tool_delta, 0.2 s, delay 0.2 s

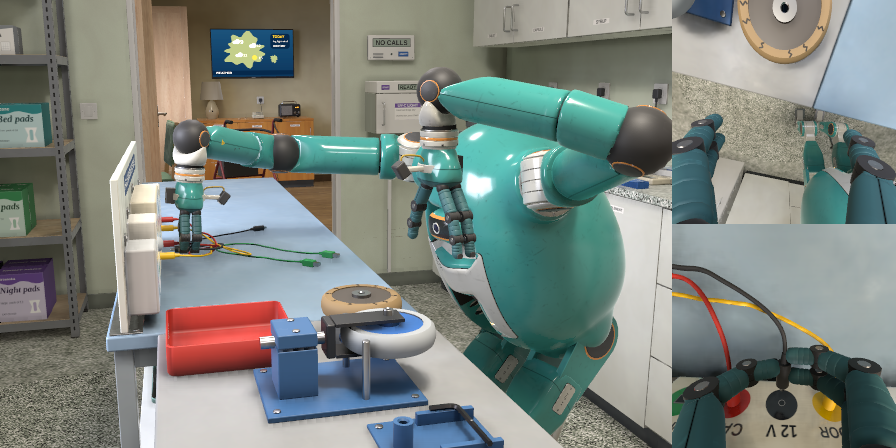R -309 349 1416, -9 100 -4, 35 -1 -94, 5, tips 0 -12 128, 12 10 129, -12 10 130. L 160 256 1118, 0 100 0, -42 0 91, 126, tips 0 75 145, 12 -74 147, -12 -74 147. Base. Camera 1260, 0 20 98, 100 1 0

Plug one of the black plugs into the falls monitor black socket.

R489499501500500500495t500519487i500485491m500482489 B500500500
